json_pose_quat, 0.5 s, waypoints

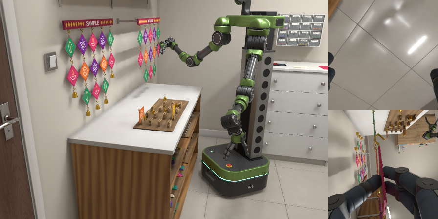R 459 -644 1090, 48 84 -25, -87 49 -2, 0, tips 0 -9 144, 12 6 146, -12 5 146. L 442 593 634, 0 0 -100, -100 0 0, 126, tips 0 75 145, 12 -74 147, -12 -74 147. Base. Camera 1390 1824 1423, -35 -88 -32, -93 37 1
{"right": {"position": [0.459, -0.644, 1.090], "rotation": [0.533, -0.406, 0.677, 0.303], "gripper": 0.000, "thumb": [0.000, -0.009, 0.144], "index": [0.012, 0.006, 0.146], "middle": [-0.012, 0.005, 0.146]}, "left": {"position": [0.442, 0.593, 0.634], "rotation": [0.001, 0.707, -0.707, 0.000], "gripper": 0.126, "thumb": [0.000, 0.075, 0.145], "index": [0.012, -0.074, 0.147], "middle": [-0.012, -0.074, 0.147]}, "base": [0.000, 0.000, 0.000]}

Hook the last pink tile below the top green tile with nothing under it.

{"right": {"position": [0.461, -0.646, 1.085], "rotation": [0.533, -0.406, 0.678, 0.302], "thumb": [0.000, -0.005, 0.142], "index": [0.012, 0.002, 0.144], "middle": [-0.012, -0.001, 0.144]}, "left": {"position": [0.442, 0.592, 0.634]}}
